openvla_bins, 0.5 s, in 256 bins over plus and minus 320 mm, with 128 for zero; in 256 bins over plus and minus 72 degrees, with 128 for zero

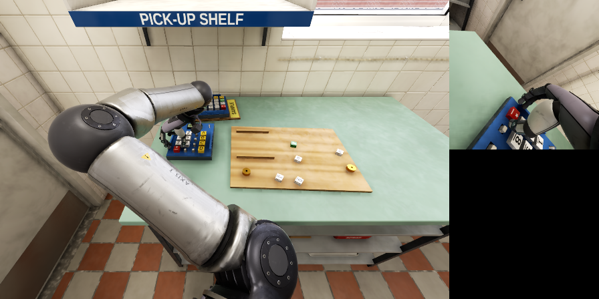R -165 -16 589, 0 71 70, -100 -1 2, 31, tips 13 17 104, 20 61 106, 6 61 105, -9 34 53. Base. Head -67 45. Camera 458, 0 -71 -70

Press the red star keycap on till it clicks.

128 128 128 128 128 128 101 128 128 128 128 128 128 128 128 128 128 128 129 128 128 128 128 128
